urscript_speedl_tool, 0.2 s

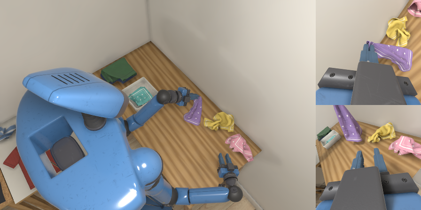R 288 1381 511, -6 31 95, 98 21 -1, 28. L 153 1267 828, 80 51 33, -24 76 -61, 2. Base. Camera 2378, -4 85 52, 100 5 0

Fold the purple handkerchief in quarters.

speedl(in_tool([0.028, -0.022, 0.046, 0.36, 0.30, -0.22]), a=5) # right
rq_move(180) # right
speedl(in_tool([0.083, -0.049, -0.087, 0.10, 0.32, 0.60]), a=5) # left
rq_move(255) # left
set_base([0.000, 0.000, 0.00])
